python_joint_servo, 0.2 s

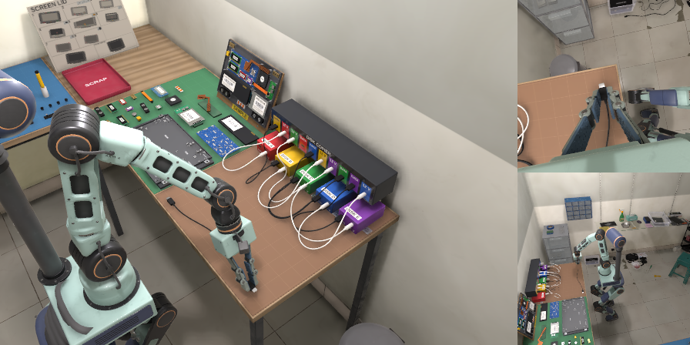R joints -5 2 -28 135 -28 37 84, 330 -213 50, 4 -34 -94, -100 -9 -1, 16. Torso joints 234. Base. Camera -32 -771 1082, 42 59 -69, 80 -59 -1
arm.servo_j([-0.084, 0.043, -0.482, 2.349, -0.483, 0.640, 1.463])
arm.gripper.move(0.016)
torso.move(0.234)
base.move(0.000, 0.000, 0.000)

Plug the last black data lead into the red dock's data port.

arm.servo_j([-0.139, -0.025, -0.424, 2.314, -0.485, 0.732, 1.413])
arm.gripper.move(0.000)
